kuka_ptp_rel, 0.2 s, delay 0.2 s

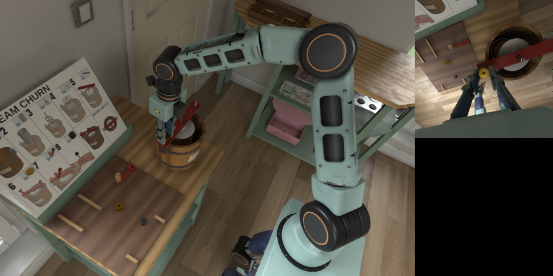R joints 38 33 37 99 -24 55 -168, 525 -92 1036, 1 0 -100, -7 -100 0, 26. Torso joints 428. Base. Camera 239 382 1749, 19 -59 -78, -86 -48 16

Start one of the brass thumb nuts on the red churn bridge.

PTP_REL {A1 0.42, A2 0.72, A3 0.62, A4 0.20, A5 -1.00, A6 -0.38, A7 0.73}
GRIP(15.0)
